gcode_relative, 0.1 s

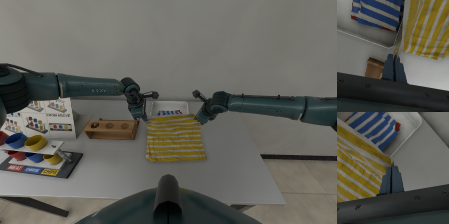R 565 -148 127, 50 17 -85, 75 -58 33, 2. L 558 116 123, 18 -14 -97, -98 -6 -17, 2. Base. Head 0 43. Camera 112 0 583, 73 0 -68, 0 -100 0

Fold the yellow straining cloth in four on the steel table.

T1 G91 G1 X-1.0 Y0.2 Z-0.2 A0.0 B0.0 C0.0 S0.0
T2 G91 G1 X-1.8 Y0.1 Z0.0 A0.0 B0.0 C0.0 S0.0
